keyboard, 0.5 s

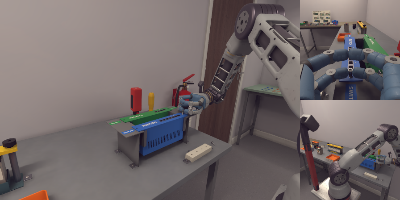R 144 209 656, -78 9 -62, -62 -1 78, 0, tips 18 -8 130, 18 5 130, -18 11 131, -18 -10 131. Base. Camera 377, 1 27 96, 100 -3 0

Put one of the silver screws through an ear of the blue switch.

> f4
